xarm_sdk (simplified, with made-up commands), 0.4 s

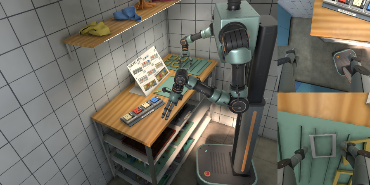R 325 -637 50, 1 0 -100, 97 -25 1, 84, tips 0 -51 146, 12 50 147, -12 50 147. L 385 248 217, 29 0 -96, -35 -93 -11, 126, tips 0 75 145, 12 -74 147, -12 -74 147. Base. Camera 259 1189 1011, 25 -79 -56, -97 -20 -15
right.set_servo_cartesian([324.6, -637.2, 49.7, 179.3, -0.1, 75.4])
right.set_gripper_position(564)
right.move_thumb(0.0, -50.9, 145.7)
right.move_index(11.5, 49.9, 146.7)
right.move_middle(-11.5, 50.0, 146.9)
left.set_servo_cartesian([384.8, 247.7, 216.6, -173.5, -15.9, -22.3])
left.set_gripper_position(850)
left.move_thumb(0.0, 75.1, 145.4)
left.move_index(11.5, -74.1, 146.5)
left.move_middle(-11.5, -74.1, 146.5)
base.move(0.0, 0.0, 0.0)

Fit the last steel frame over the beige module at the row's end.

right.set_servo_cartesian([324.7, -637.0, 48.3, 179.3, -0.1, 75.4])
right.set_gripper_position(568)
right.move_thumb(0.0, -51.6, 145.7)
right.move_index(11.5, 50.7, 146.7)
right.move_middle(-11.5, 49.9, 147.0)
left.set_servo_cartesian([384.5, 247.6, 216.7, -173.5, -15.9, -22.3])
base.move(0.0, -0.1, 0.0)
